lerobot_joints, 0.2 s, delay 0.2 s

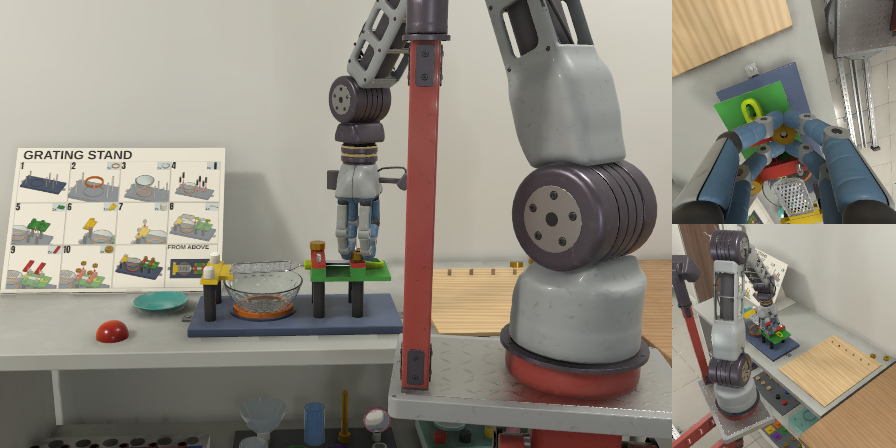R joints -46 17 127 0 36 -127, 560 301 971, 0 0 -100, -99 12 0, 0, tips 18 -7 146, 18 6 146, -18 7 146, -18 -6 146. Torso joints 428. Base. Camera -589 170 1281, 96 14 -22, 15 -99 0
{"j1.pos": -46.4, "j2.pos": 16.8, "j3.pos": 126.9, "j4.pos": 0.1, "j5.pos": 36.5, "j6.pos": -126.8, "grip.pos": 0, "thumb_x.pos": 18.5, "thumb_y.pos": -6.5, "thumb_z.pos": 146.2, "index_x.pos": 18.4, "index_y.pos": 5.9, "index_z.pos": 145.7, "middle_x.pos": -18.4, "middle_y.pos": 6.8, "middle_z.pos": 146.1, "ring_x.pos": -18.4, "ring_y.pos": -5.6, "ring_z.pos": 145.8, "t1.pos": 427.5, "forward.pos": 0.0, "left.pos": 0.0, "turn_left.pos": 0.0}

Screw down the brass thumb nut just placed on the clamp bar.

{"j1.pos": -46.4, "j2.pos": 16.8, "j3.pos": 126.9, "j4.pos": 0.3, "j5.pos": 36.4, "j6.pos": -72.1, "grip.pos": 0, "thumb_x.pos": 18.4, "thumb_y.pos": 6.4, "thumb_z.pos": 140.5, "index_x.pos": 18.4, "index_y.pos": -11.2, "index_z.pos": 137.0, "middle_x.pos": -18.4, "middle_y.pos": -11.7, "middle_z.pos": 137.5, "ring_x.pos": -18.4, "ring_y.pos": 11.8, "ring_z.pos": 137.1, "t1.pos": 427.6, "forward.pos": 0.0, "left.pos": 0.0, "turn_left.pos": 0.0}
